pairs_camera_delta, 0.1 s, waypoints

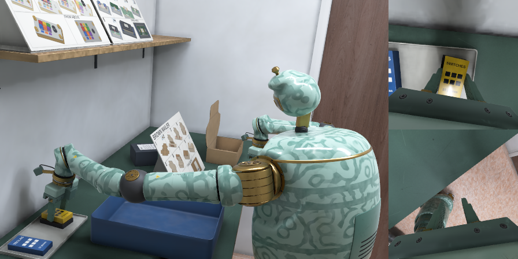R 259 183 1593, -9 96 28, 58 -17 79, 40. L -454 277 1249, -27 91 31, 34 -21 92, 49. Base. Camera 1499, 8 -96 -27

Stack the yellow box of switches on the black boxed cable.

R: position x=-1 y=-1 z=+0 rotation rx=-0.1 ry=-0.1 rz=+0.1 | L: position x=+0 y=+3 z=+1 rotation rx=+0.3 ry=-0.2 rz=+0.1 grip=-10 | base forward=+0 left=+0 turn_left=+0.0
